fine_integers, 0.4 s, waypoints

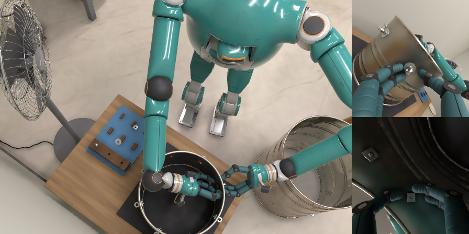R 603 99 130, -22 89 -40, -50 -45 -74, 27, tips 0 -21 132, 12 11 130, -12 35 131. L 576 114 131, 50 -87 -1, -58 -34 74, 26, tips 0 24 145, 12 -23 145, -12 -17 145. Base. Camera 821 -29 1253, -35 -7 -93, -30 95 4
60252,9946,12995,-19825,4014,5629,2695,0,-2129,13155,1152,1081,12970,-1152,3471,13141,57589,11416,13121,16555,-1820,9820,2623,0,2359,14476,1152,-2275,14538,-1152,-1673,14539,0,0,0

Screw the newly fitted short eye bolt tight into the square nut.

60175,10227,13050,-19898,3961,5625,1743,0,-2122,13223,1151,1093,12963,-1152,1487,12942,57670,11643,12992,16634,-3617,11258,2486,0,2129,14564,1151,-2210,14743,-1152,-2049,14663,1,4,0
